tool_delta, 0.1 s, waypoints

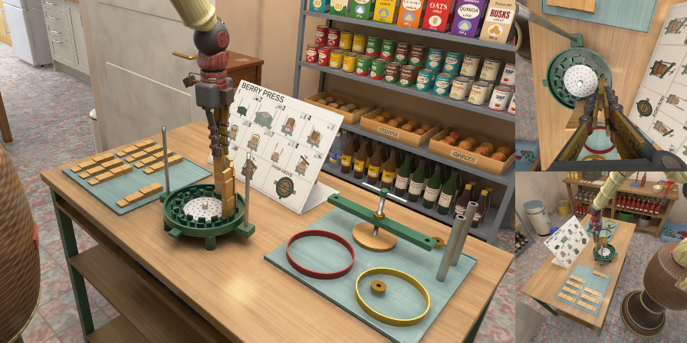R -82 477 981, 5 100 -3, 52 0 85, 7. Base. Camera 678, 2 48 88, 100 -4 0

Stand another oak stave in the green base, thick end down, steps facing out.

R501500500500501499493
